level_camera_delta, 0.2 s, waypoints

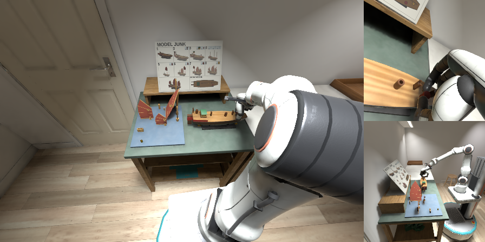R 331 553 564, 5 100 2, 28 -4 96, 3, tips 25 48 154, 26 81 157, 9 64 89, -14 61 79, -31 58 73. Base. Head -8 47. Camera 648, 0 73 68, 100 0 0

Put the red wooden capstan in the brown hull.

R500506499500500500497t501505498i501495497m500500500r499500500l500501500 B500500500
